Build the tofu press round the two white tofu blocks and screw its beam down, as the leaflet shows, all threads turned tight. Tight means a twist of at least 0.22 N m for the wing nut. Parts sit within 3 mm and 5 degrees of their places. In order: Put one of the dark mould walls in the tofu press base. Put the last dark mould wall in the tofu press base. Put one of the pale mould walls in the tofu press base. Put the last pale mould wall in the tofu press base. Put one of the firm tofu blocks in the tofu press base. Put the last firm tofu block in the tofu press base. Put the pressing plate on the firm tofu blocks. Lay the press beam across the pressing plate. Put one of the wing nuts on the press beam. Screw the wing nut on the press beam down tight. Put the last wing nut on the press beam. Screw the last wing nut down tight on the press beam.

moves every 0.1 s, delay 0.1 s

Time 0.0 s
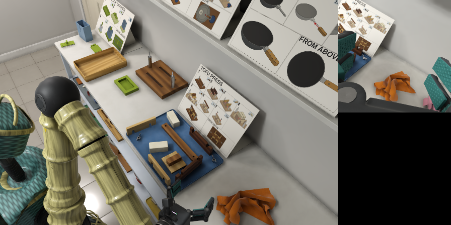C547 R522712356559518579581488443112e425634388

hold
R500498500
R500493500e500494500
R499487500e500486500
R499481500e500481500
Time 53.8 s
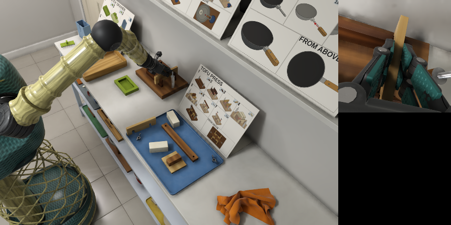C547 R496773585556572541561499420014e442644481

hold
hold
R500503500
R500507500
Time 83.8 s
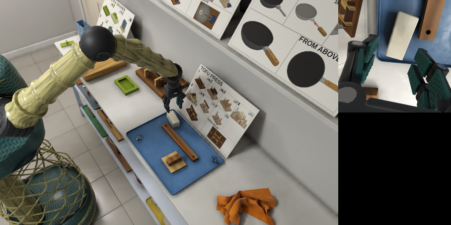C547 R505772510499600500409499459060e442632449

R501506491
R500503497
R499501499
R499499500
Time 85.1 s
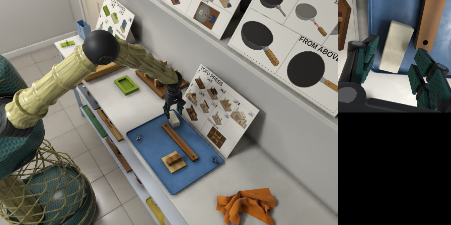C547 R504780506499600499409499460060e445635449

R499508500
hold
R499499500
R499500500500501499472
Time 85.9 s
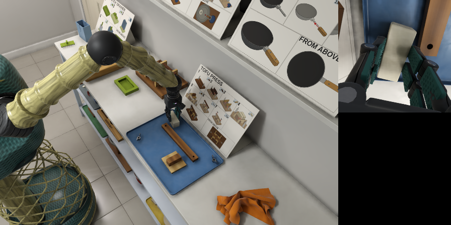C547 R504785506500600499408499460036e446637451

hold
hold
R499488505
R497476511500499500500
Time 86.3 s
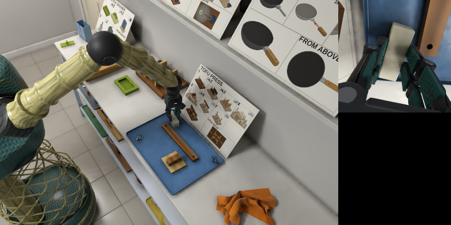C547 R505784506500600499408499460033e446637451

R493469523500498500500
R489468534500497500500
R489470540500497500500
R489472541500497500500
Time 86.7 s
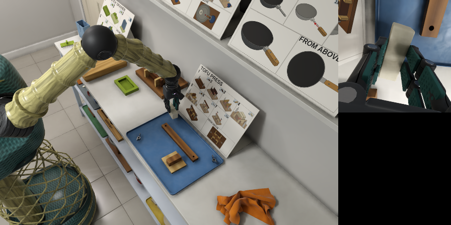C547 R502773516500600499409499458033e441632453

R488474542500497500500
R488476544500497500500
R487479546500496500500
R486481547500496500500
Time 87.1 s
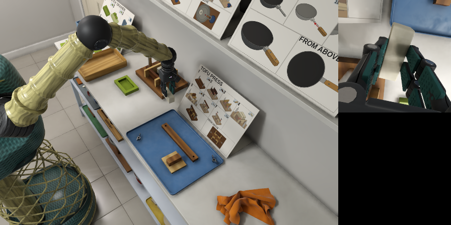C547 R497761534500600499411499453033e436629463

R486484548500496500500
R486487548500496500500
R486491548501496500500
R487494549501496500500
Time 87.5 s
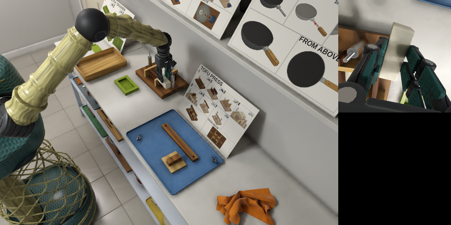C547 R491755555500600498415499448033e433629475

R487497549500496500500
R486501549500496500500
R486504546501497500500
R488506541501497500500
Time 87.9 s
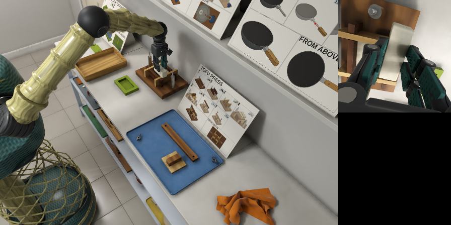C547 R486753577499600498418499443033e430635490

R492510530
R496513520501498500500
R498512509
R499508502
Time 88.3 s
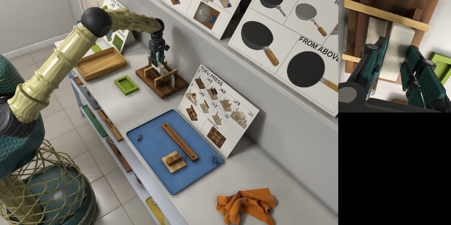C547 R482758591499600499420499440033e429642500

R499504499
R500501500
hold
hold
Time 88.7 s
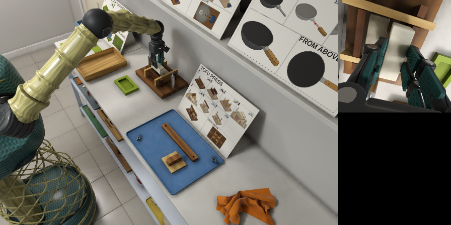C547 R482761592499600499420499440033e430643501

hold
R500508498
R500517498
R500522500499500499500
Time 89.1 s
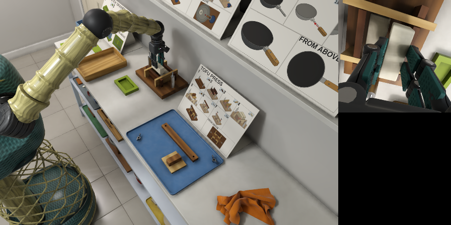C547 R482762592499600500420499440033e430644501

R500520500
R499515500
R500508500
R499503500
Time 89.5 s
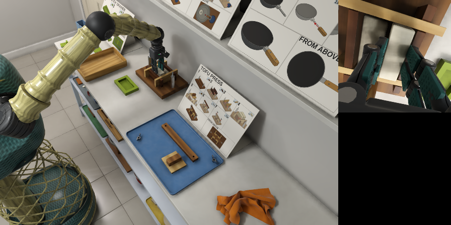C547 R482771591500600498420499440033e431648504

R499501501
hold
hold
hold
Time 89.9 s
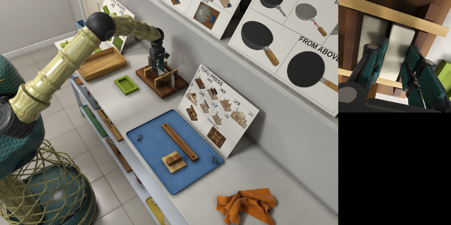C547 R482772592500600499420499440033e431648505

R499499499500500500503
hold
hold
R500500500
R500500500500500500510
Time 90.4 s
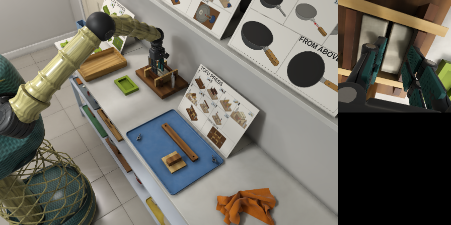C547 R482772591500600499420499440037e431648505

hold
hold
hold
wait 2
R500500500500500500460
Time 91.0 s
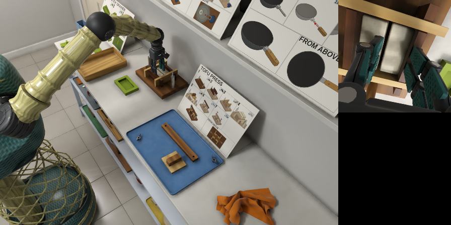C547 R482772591500600499420499440046e431648505

R500500500500500500460
R499500500500500500460
R499500500500500500474
hold
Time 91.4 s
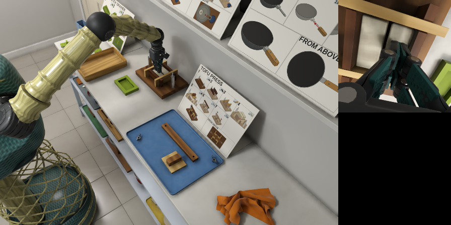C547 R482772591500600499420499440000e431648505

hold
R499503500
R498508499
R498510498
R499509499
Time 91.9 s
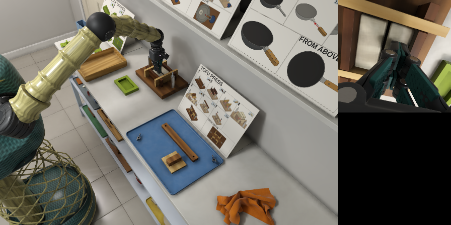C547 R482774591500600499420499440000e432649505

R499506500
R499504500
R500502500
R501502501
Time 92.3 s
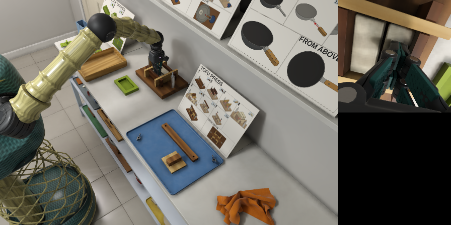C547 R481776591500600499420499440000e432650505

hold
R501501502
hold
hold
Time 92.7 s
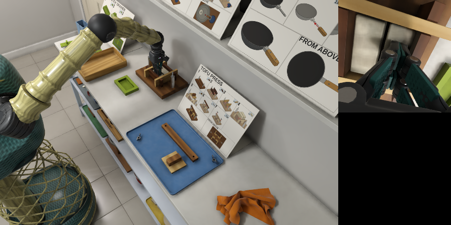C547 R482777591500600499420499440000e432651506

hold
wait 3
R500501500
R500503501
R501503501
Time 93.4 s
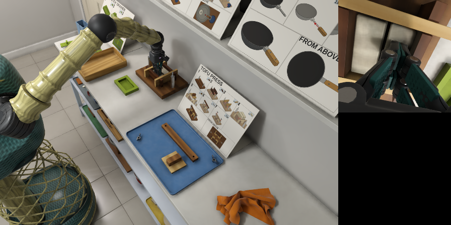C547 R482777591500600499420499440000e432651506

R501502502
R502502502
R502502502
hold
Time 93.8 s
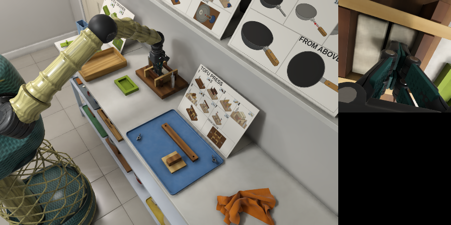C547 R482777592500600499420499440000e433651506

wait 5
R501502500
hold
hold
hold
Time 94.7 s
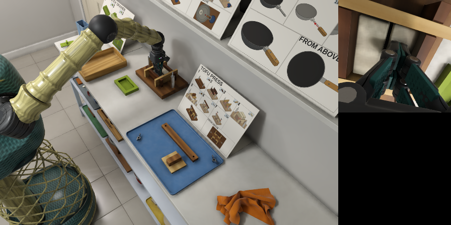C547 R482778592500600499420499440000e433652506

R501501500500501500500
R502501501
hold
R501502502
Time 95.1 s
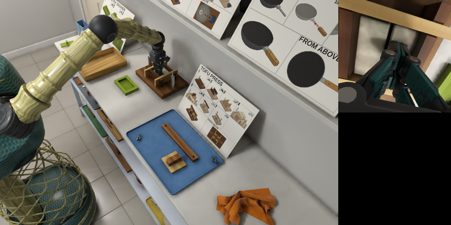C547 R483777592500600499420499440000e433652506

R501500502
R501497501
R500493500
R499489500
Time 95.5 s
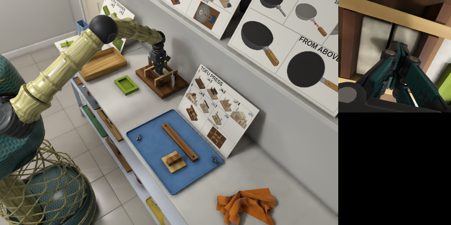C547 R483777593500600499420499440000e433652506

R499492500
hold
R500500500
hold
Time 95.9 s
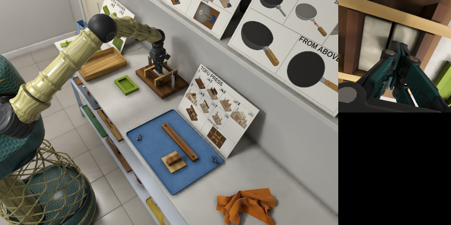C547 R483774593500600499420499440000e432651506

hold
hold
R500499500
R500498500
hold
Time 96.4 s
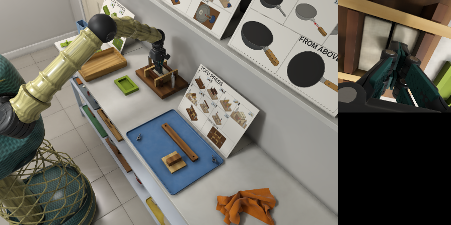C547 R483774593500600499420499440000e432651506

R499499500
hold
hold
R500489494501498498500
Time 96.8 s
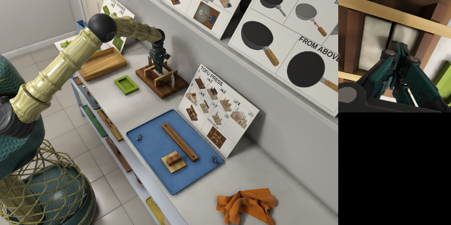C547 R483774593500600499420499440000e432650506

R501478485502496496510
R502477469504493493509
R504484455505490490513
R506489449506489489500e494463456
